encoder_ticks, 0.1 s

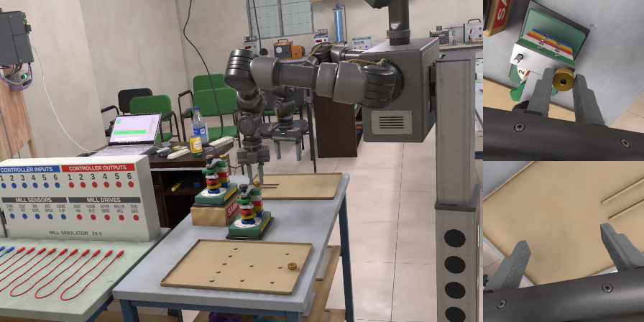R joints 96 23 -116 91 -66 5 76, 550 -200 152, 0 0 -100, 99 -14 0, 86. L joints 105 13 -128 97 -55 10 -76, 530 144 168, 0 0 -100, -93 -36 0, 25. Torso joints 819. Base. Camera -292 1690 746, 47 -84 -27, -88 -46 -12
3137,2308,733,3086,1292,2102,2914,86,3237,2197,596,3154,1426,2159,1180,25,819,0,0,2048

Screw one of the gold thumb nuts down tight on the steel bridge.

3136,2308,733,3085,1293,2102,2913,86,3235,2200,597,3155,1427,2156,884,9,820,0,0,2048
